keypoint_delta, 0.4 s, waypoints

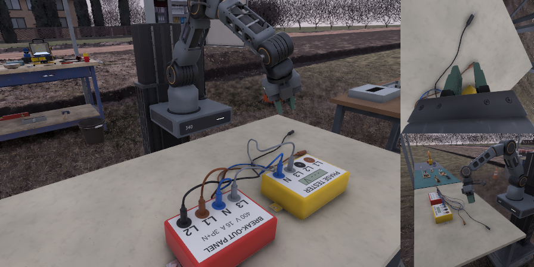R 258 229 716, 33 91 26, 94 -34 -2, 27. Base. Camera 1231, -1 40 91, 100 3 0

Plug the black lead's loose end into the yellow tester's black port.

R536533551525464566520471534 B500500500
